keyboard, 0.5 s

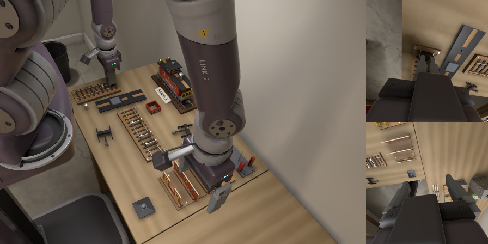R 84 506 279, 0 100 0, 53 0 -85, 94. L -209 718 832, 0 100 0, 57 0 -82, 11. Base. Camera 1563, 7 75 66, 100 -10 0

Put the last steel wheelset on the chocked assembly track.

L> x11
